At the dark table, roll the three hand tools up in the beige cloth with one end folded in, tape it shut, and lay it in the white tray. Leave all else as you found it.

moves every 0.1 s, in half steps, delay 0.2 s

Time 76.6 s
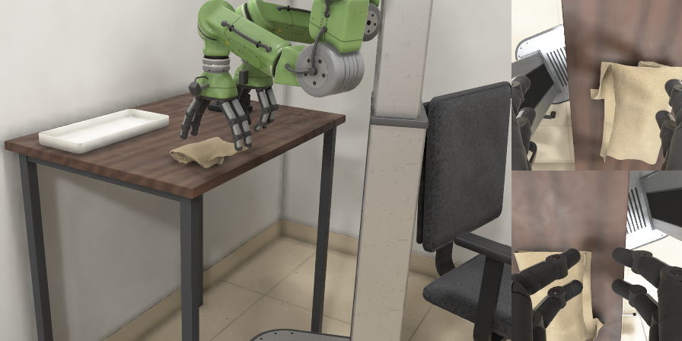C519 R502591613500600500584500446030t518477646i518523646m482523646r482477646e568531651 L482591579500600500416500554126t518575647i518427647m482426647r482573647e536542526

R500444500e496496499 Lt500497500i500504500m500504500r500496500e500498500
R495430503500502500500e492498491 Lt500497500i500504500m500504500r500496500
R480434513500512500500e487496480 Lt500497500i500504500m500504500
R459448526502524501500 Lt500497499i500504499m500503499r500497499
R436468540502538501500 L499500504t500497499i500504499m500503499r500497499
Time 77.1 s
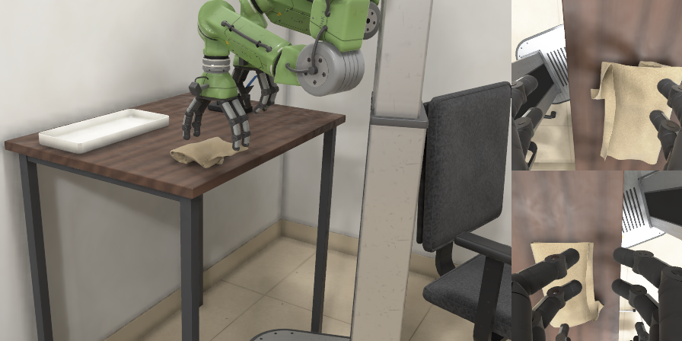C519 R502578614500600500584500445032t518476647i518524646m482523646r482476646e568530650 L482591579500600500416500554116t518567647i518435647m482434647r482566647e536542526

R420484552502548501500 L499502510t500497500i500504500m500504500r500496500
R410490557504554501500 L497504518t500497500i500505500m500505500r500495500
R407492561504556501500 L498504522t500496500i500506500m500505500r500495500
R407494562503556503500 L497504526m500505500r500495500
R414494567503554503500 L499506527t500497500i500505500m500505500r500495500
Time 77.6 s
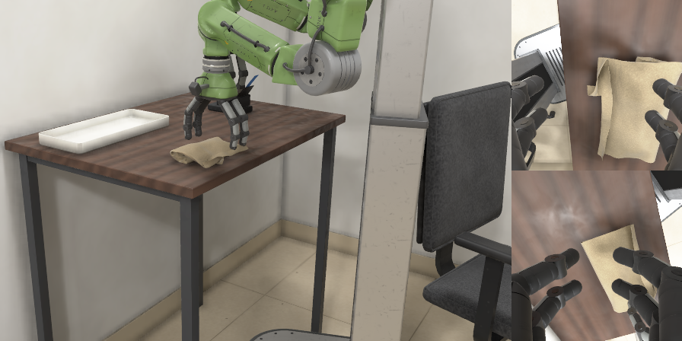C519 R483572626500600501556501417032t518476647i518524646m482523646r482476646e557529639 L481591582500600500416500554104t518562647i518441647m482440647r482560647e535542527

R430494575503552503500 L499506527t500497500i500506500m500505500r500495500
R446494586503550503500 L500504527t500496500i500506500m500505500r500495500
R459496597506548502500 L500504529t500496500i500506500m500505500r500495500
R470496604504546501500 L500506527t500496500i500506500m500505500r500495500
R475496607504544501500 L499504527t500496500i500506500m500505500r500495500
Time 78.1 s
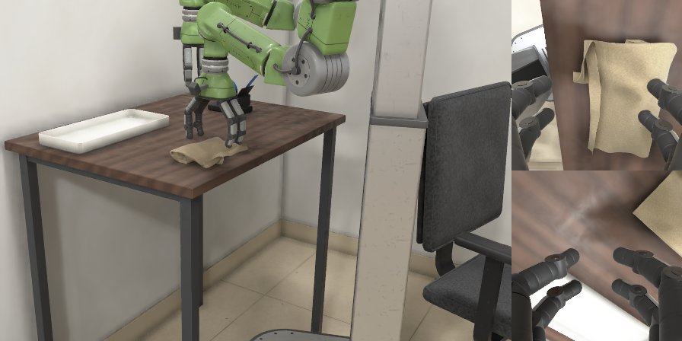C519 R463570646500600503511503401032t518476647i518524646m482523646r482476646e539528636 L481593589500600500416500554090t518556646i518450646m482447646r482553647e530543530

R477496608504544501500 L499504525t500496500i500505498m500505500r500495500
R477498608504544501500 L499504527t500496500i500505496m500505500r500495500
R478498606504544501500 L501506525t500495500i500506493m500505498r500495498
R482496605504546499500 L499504525t500495500i500505493m500505496r500495496
R496496601504548499500 L500504523t500495500i500505493m500506493r500494493
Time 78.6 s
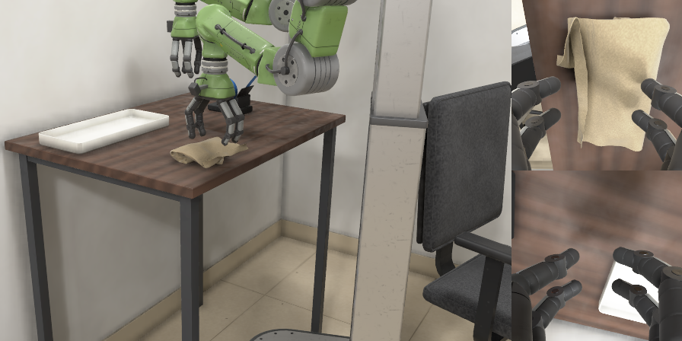C519 R457570675502600504471504404032t518476647i518524646m482523646r482476646e526526642 L480594596500600500416500554075t518550646i518458644m482455646r482546646e526544535

R520496597504554499500 L499502516500500500500t500496499i500504493m500505493r500495493
R541496589504560499500e495496532 L502500509t500495497i500505493m500504493r500495493
R558494586504564499500e506498529 Lt500494494i500504495m500504494r500495494
R570496581505568497500 L502500499t500495493i500505497m500504493r500495493
R574496574505568497500 Lt500495493i500504499m500505495r500496495
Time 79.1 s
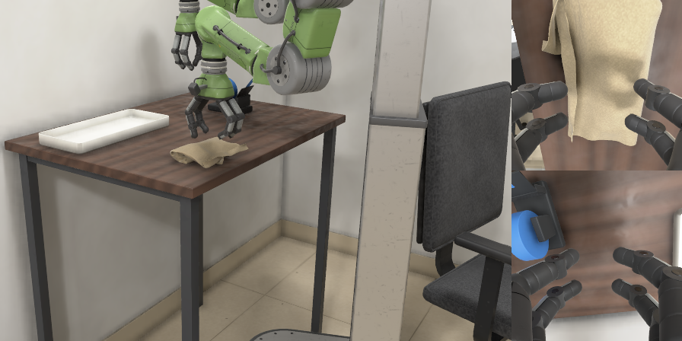C519 R460569701506600504429507430032t518476647i518524646m482523646r482476646e518522653 L479595601500600499416500554059t518542644i518467632m482464637r482536637e523544538

R576496562503568497500 Lt500496493i500505499m500505496r500496496
R577496537501568496500 Lt500496494i500505500m500505499r500496499
R580496511501568496500 Lt500496494i500505500r500496499
R583498487501568496500 Lt500496496i500505500m500505500r500495500
R585498473501566496500 Lt500496498i500505500m500505500r500495500
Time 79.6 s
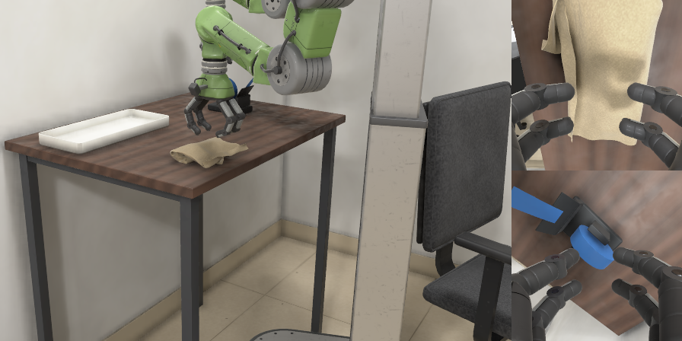C519 R480568716510599500402510485032t518476647i518524646m482523646r482476646e522519659 L479596601500600500416500554044t518534633i518474630m482471631r482529631e523544538

R582498470499564496500 Lt500496500i500505500m500505500r500495500
R574498474499558496500e534496470 Lt500497500i500505500m500505500r500495500
R554498480499542496500e523502478 Lt500494500i500505500m500505500r500495500
R532500489499526496500 Lt500494500i500505500m500505500r500495500
R516500494501514498500 Lt500494500i500505500m500505500r500495500
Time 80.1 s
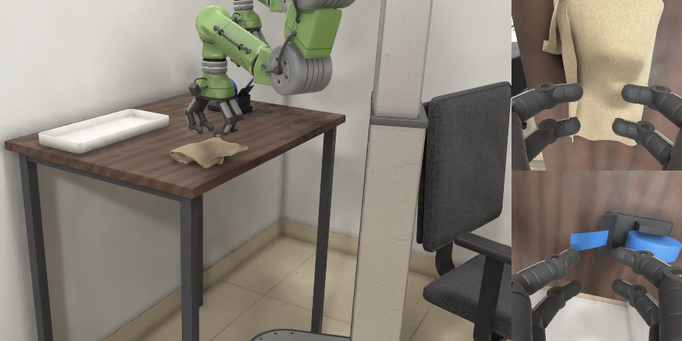C519 R501568711511599494409513540032t518476647i518524646m482523646r482476646e533517650 L480596601500600500416500554031t518528631i518481630m482478631r482522631e523545538

Lt500495500i500505500m500505500r500495500
R501498498 Lt500496500i500505500m500505500r500495500
Lt500496500i500504500m500505500r500495500
Lt500495500m500505500r500495500
Lt500495500m500504500r500495500
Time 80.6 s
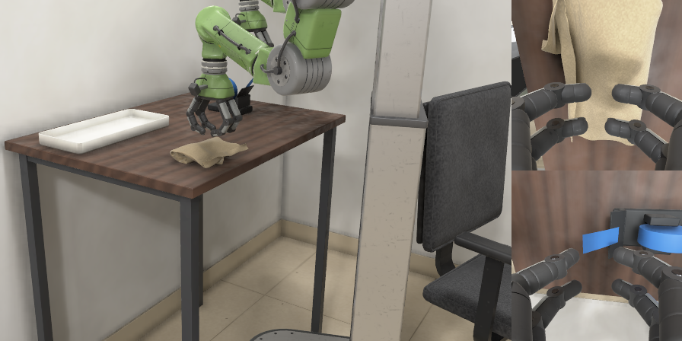C519 R504568710512599493414514548032t518476647i518524646m482523646r482476646e535517648 L479596601500600500416500554016t518520631i518488630m482485631r482515631e523545539

R501498496 L503498497t500495500m500503500r500497500
Lt500495500
Lt500500499
Lt500498498i500505497m500505497r500495497
Lt500498500i500501500m500501500r500499500
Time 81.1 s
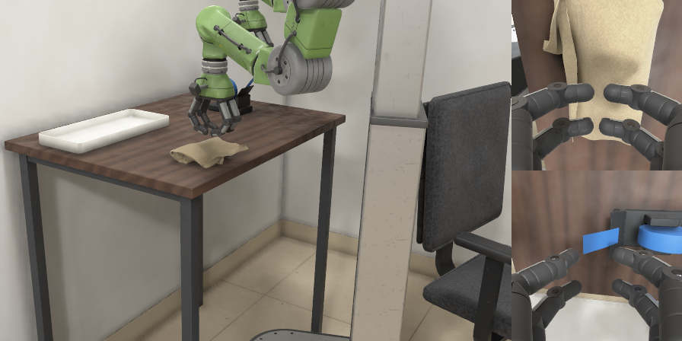C519 R503568709512599493413514548032t518476647i518524646m482523646r482476646e535517648 L480595601500600500416500554006t518512631i518490630m482490631r482510631e523545538

Lt500497499i500503498m500504498r500497498
L501506498t500499501i500497501m500497501r500503501
L501516498t500499501i500498501m500498501r500502501
L501528498
L500536500501500498500
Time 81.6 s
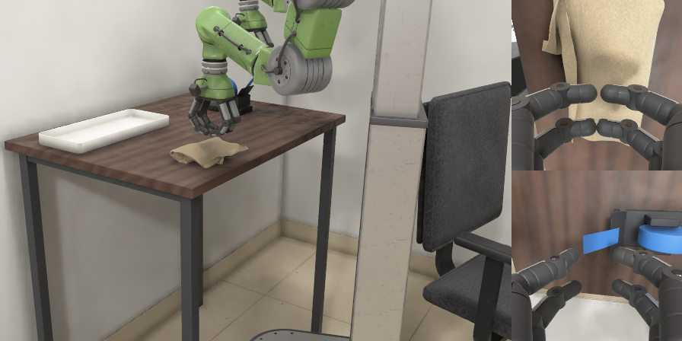C519 R503568709512599493413514548032t518476647i518524646m482523646r482476646e535517648 L480596601500600500416500554003t518510630i518491629m482492630r482509629e523545538

L498534501
L495526503
L490514505
L480506511
L475504516
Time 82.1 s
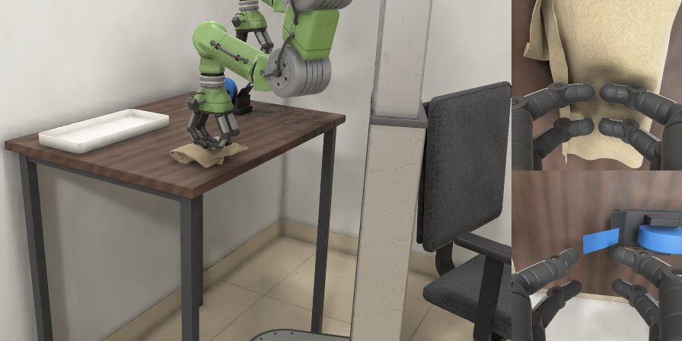C519 R503568709512599493413514548032t518476647i518524646m482523646r482476646e535517648 L479604601501600500416501554003t518509630i518490630m482490631r482510630e523546539

L470502516t500501501r500501501
L470502518t500502501
L470502518
L470502516t500502501
L473502515i500499501
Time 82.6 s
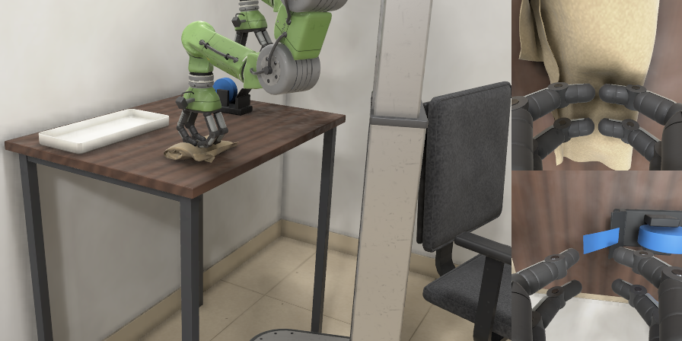C519 R504568709512599493413514548032t518476647i518524646m482523646r482476646e535517648 L471604606501600500416501554003t518509630i518490630m482491630r482509630e518546545

R503502497 L478500512m500499501
R506506495500502500500 L485494508t500502502
R510520495498506499500 L498484501r500501501
R512532493500508500500 L508472494t500501501
R512538493500506500500 L522468483t500499500
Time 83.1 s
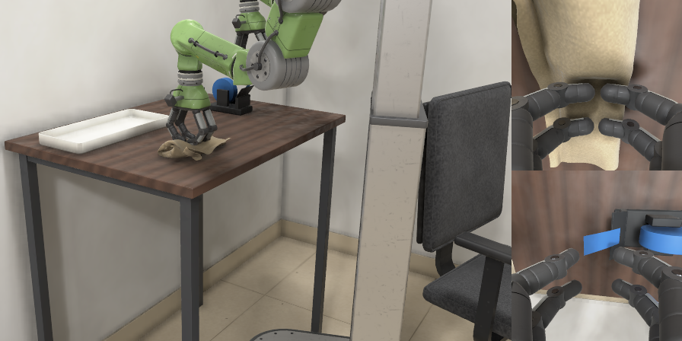C519 R504569709512599493414514549032t518476647i518524646m482523646r482476646e535518648 L465604610501600500416501554005t518511631i518490631m482490631r482510631e513545550

R508538494 L531466478t500499499
R505528497 L533472478t500499499
R501516498 L523480484
R501506498 L513490491
L506498495
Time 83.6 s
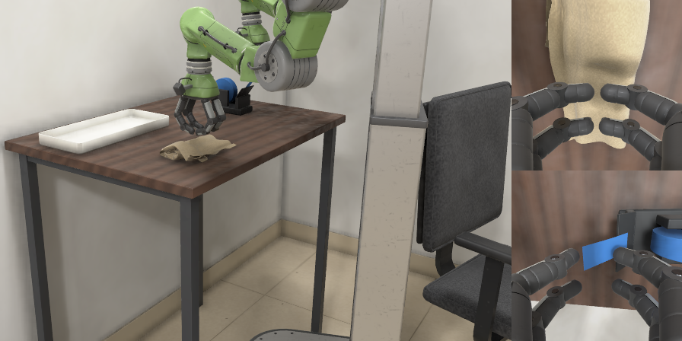C519 R506578708512599492416515552032t518476647i518524646m482523646r482476646e536522647 L471596606500600500416500554004t518510631i518490631m482490631r482510631e517544546

hold
hold
Rt500501500m500499500 L508504494
Rt500505500i500496500m500495500r500504500 L513514491499500502500
L515528490
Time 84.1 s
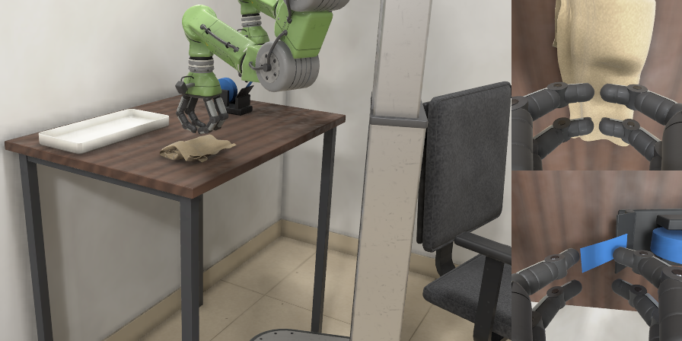C519 R506579708512599492416514552032t518476647i518524646m482523646r482476646e536522647 L472596605501600500416501554004t518510631i518490631m482490631r482510631e518544545

Rt500505500i500496500m500495500r500504500 L514536489
Rt500505500i500496500m500495500r500504500 L506532493502500501500
Rt500505500i500496500m500495500r500504500 L498526499
Rt500505500i500496500m500495500r500504500 L488516507
Rt500505500i500496500m500495500r500504500 L478506512
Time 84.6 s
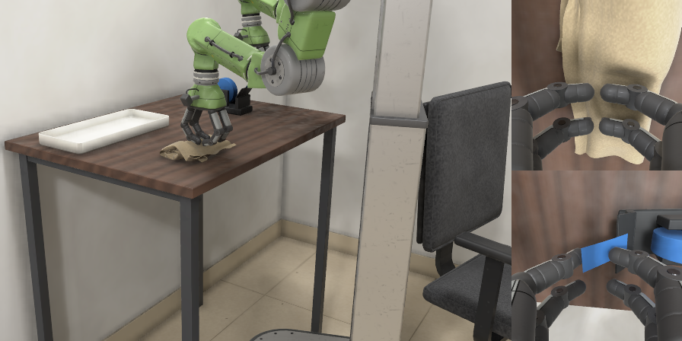C519 R506579708512599492416514552019t518483646i518519646m482517646r482481646e536522647 L474603604500600500416500554004t518510631i518490631m482490631r482510631e520545542

Rt500505500i500496500m500495500r500504500 L472500517
Rt500505500i500496500m500495500r500504500 L470502518
Rt500505500i500496500m500495500r500504500 L467502520
Rt500505500i500496500m500495500r500504500 L467500520
Rt500505500i500496500m500495500r500504500 L468500518
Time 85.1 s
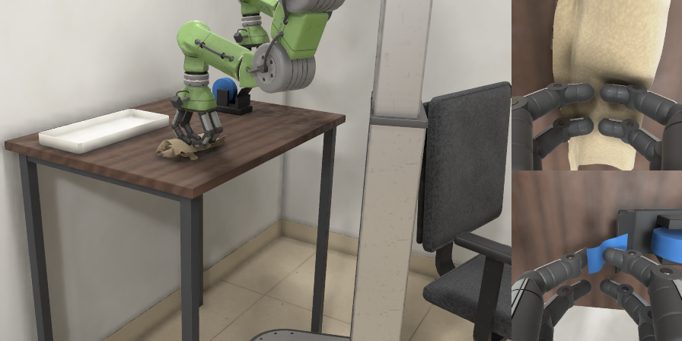C519 R506579708512599492416514552006t518491647i518513646m482510647r482487646e536522647 L468604608500600500416500554004t518510630i518490631m482490631r482509630e516545547

Rt500505500i500496500m500495500r500504500 L468502518
R498498499499500498500t500505500i500496500m500495500r500504500 L467502520
R493496502497500495500i500495500m500495500r500505500 L467502520t500500501
R488494507495500490500i500493499r500505500 L467500520
R482492511491500487500t500503499i500497499r500506500 L468502518i500501500
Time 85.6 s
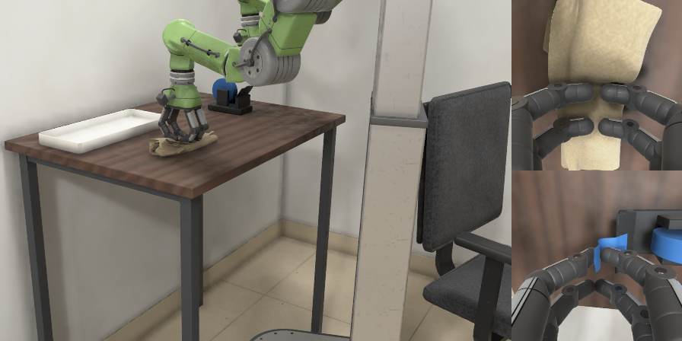C519 R505579709513599491416516552000t518496648i518511648m482504647r482491647e536522647 L459604614500600500416500554004t518510630i518490630m482490631r482509630e510544555

R478494512490500485500r500508499 L472502517
R476496512490500485500r500509498 L477500514i500501500
R478500512492500485500t500507497i500490497m500490496r500509496 L483492508i500499501r500502502
R480498511493500488500t500511495i500485494m500485493r500513493 L492482500i500499501r500501501
R483496510496500493500t500513493i500481492m500481490r500516491 L500470487r500500499
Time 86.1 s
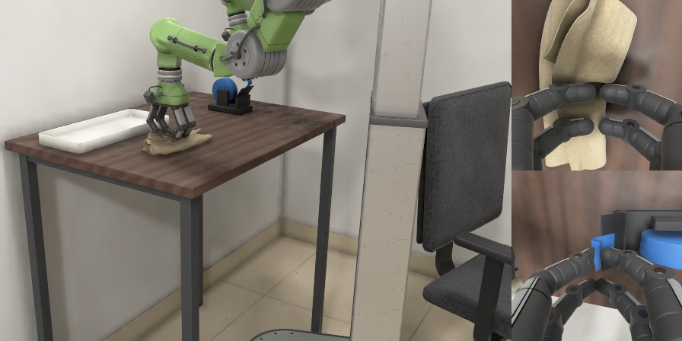C519 R500578712526595483419531550000t518496648i518511648m482505649r482493649e528518657 L451604619500600500416500554003t518510631i518491630m482490631r482510631e503541561

R486492506499500498500 L505460474r500499499
R488490507 L509456463
R488490505 L508458459
R488490507 L506466464
R488484507501500502500 L505478476
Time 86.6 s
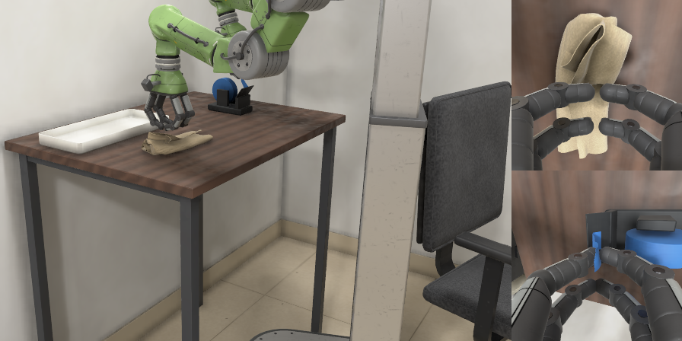C519 R496577715531593481421536549000t518496648i518510648m482504648r482493648e522514664 L451595614500600500416499554003t518510631i518490631m482490631r482510631e504541559

R490472505504500507500 L501490490
R494460505507500510500
R498452499509500513500 L501498498
R501450498509502513500 L503498497
R501460498507502510500
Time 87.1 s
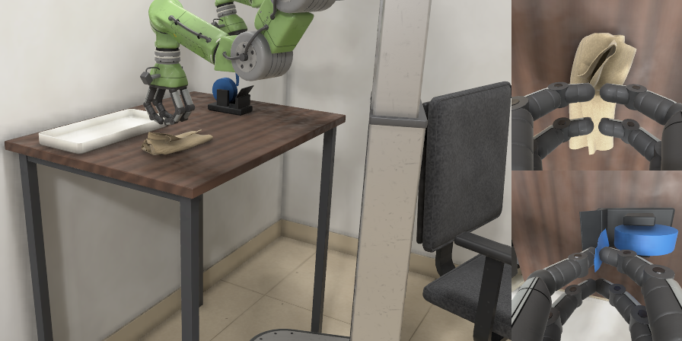C519 R493571717526595484419530550000t518496648i518510648m482504648r482493648e522511664 L451592610500600500416500554003t518510631i518490631m482490631r482510631e506541556

R501474498504500507500
R501486498
R501496498
hold
hold
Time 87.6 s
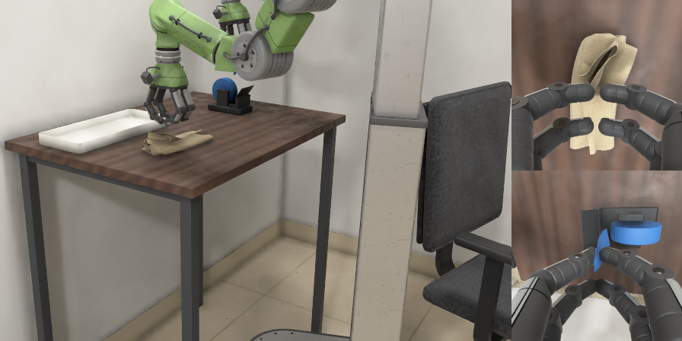C519 R492563717518598488417522551000t518496648i518510648m482504648r482493648e525509661 L452591609500600500416500554003t518510631i518490631m482490631r482510631e506541556

R493500490500490500500 L497498489502500499500t500503500i500497500m500498500r500502500
R480500482499478502500 L489498480506500495500t500508500i500492500m500492500r500508500
R463502470501460502500 L480496467510502493500t500513500i500487500m500487500r500513500
R449504462501446504500 L471496456515502492500t500516501i500483500m500483500r500517500
R438508455500438506500 L465496448517502490500t500516502i500482504m500482504r500519504
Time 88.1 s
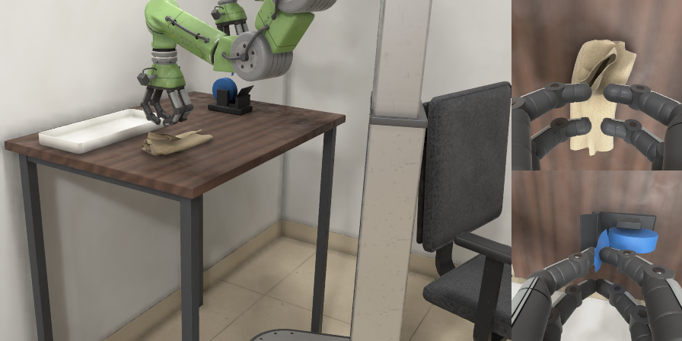C519 R489564715519598490412522542000t518496648i518510648m482504648r482493648e524509660 L450591607502600503416500554013t518515631i518486631m482486631r482514631e506541555

R435508450500434506500 L463496448518502489500t500515507i500482510m500482510r500519511
R439508445500432506500 L465496448518504487500t500516514i500483515m500483515r500517515
R439508438500432506500 L465496448518504487500t500519512i500482511m500482511r500518511
R440508426498434506500 L466496446518502489500i500486506m500486506r500513506
R444510415496434505500 L465496448518502489500
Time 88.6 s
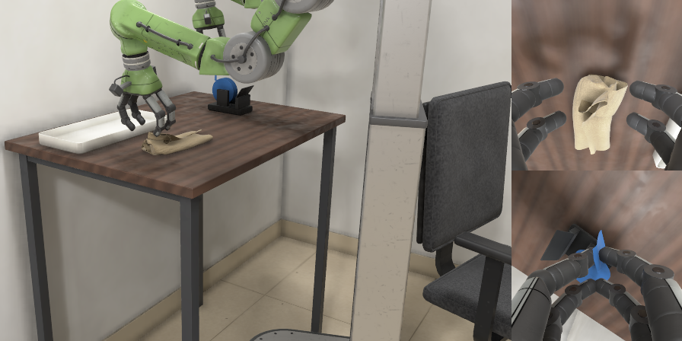C519 R471566701516599503404517480000t518496648i518510648m482504648r482493648e521516653 L440590594514597520417500556072t518544645i518455645m482455645r482545645e501541549

R446510407496432505500 L463496448516502488500r500504500
R446510405496434505500 L463496448516502488500t500502500
R457512404496436505500 L467496449515502490500
R472512404496436505500 L470496454515502490500
R501510404495438503500 L478496467512502493500
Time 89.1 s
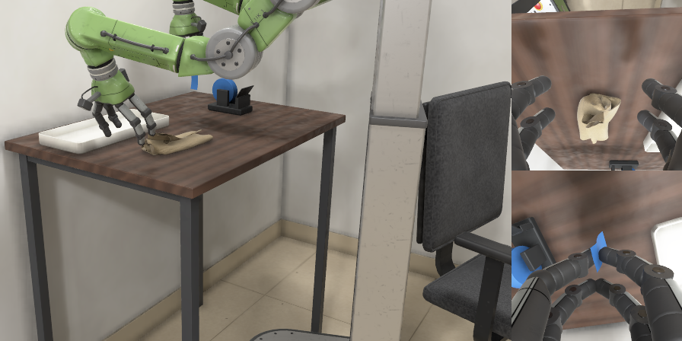C519 R457569680510599508428513431000t518496648i518510648m482504648r482493648e521520646 L431590582524591534418500558089t518552647i518447647m482447647r482553646e493538546

R526512403495440503500 L486496477507502496500
R544512405495442503500 L495498488
R553512405494444500500 L501498496500500500500
R553512403494444500500
R551512404494442500500
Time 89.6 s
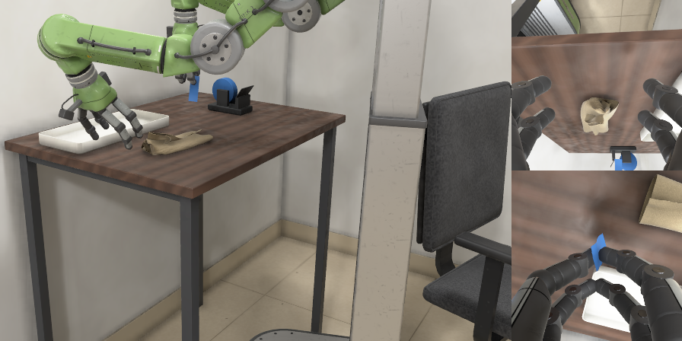C519 R461572654502600509476509403000t518496648i518510648m482504648r482493648e532525638 L427589575529587540419500559089t518553647i518447647m482447647r482553646e485535543

R538514407494442500500
R522516409492440498500e518516503 Le500498500
R505516412495436496500
R490518414495434496500
R481518413493434496500
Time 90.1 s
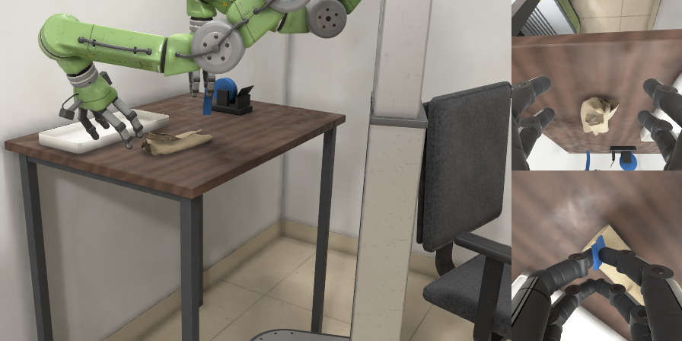C519 R470576629499600505530505405000t518496648i518509648m482504648r482493648e546528636 L427589575529587540419500559089t518553647i518447647m482447647r482553646e485535543

R482520418492436498500
R484522433494446498500
R488524449496458499500
R494522469498474499500
R500518487
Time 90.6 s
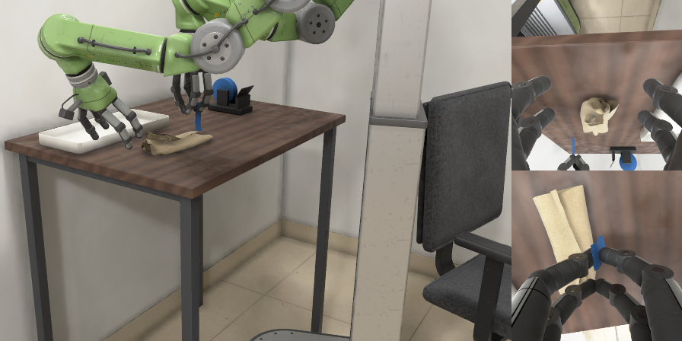C519 R465582608501600500578500437000t518496648i518509648m482504648r482493648e536532634 L427589575529587540419500559089t518553647i518447647m482447647r482553646e485535543

R502510499498498501500
hold
hold
L502498501
hold
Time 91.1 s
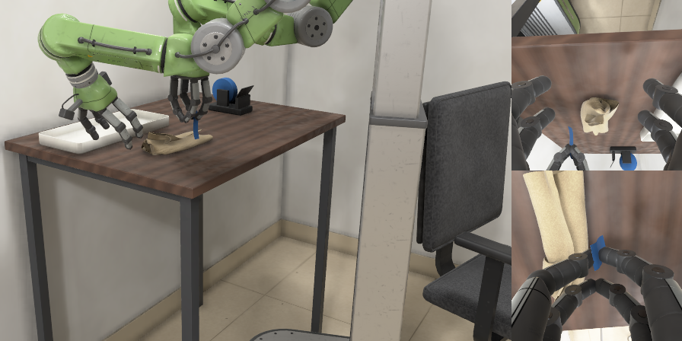C519 R465585606500600499581500441000t518496648i518509648m482504648r482493648e536533634 L427589575529587540419500559089t518553647i518447647m482447647r482553646e485535543

hold
L501498502
hold
R501500502
hold
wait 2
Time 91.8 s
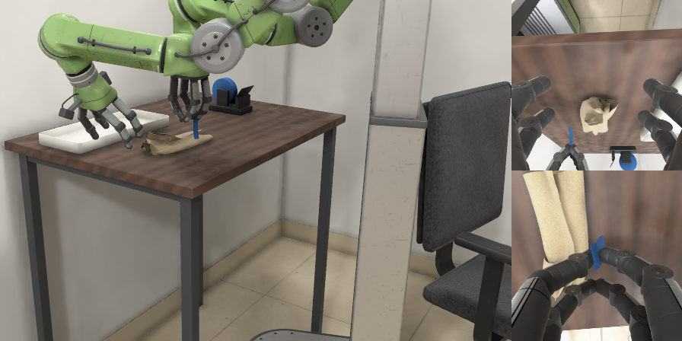C519 R465585606500600499581500441000t518496648i518509648m482504648r482493648e536533634 L427589575529587540419500559089t518553647i518447647m482447647r482553646e485535543

R499504502499500498500
R494512505497500495500
R488518511496500493500
R483522516494500492500
R478518517493500494500
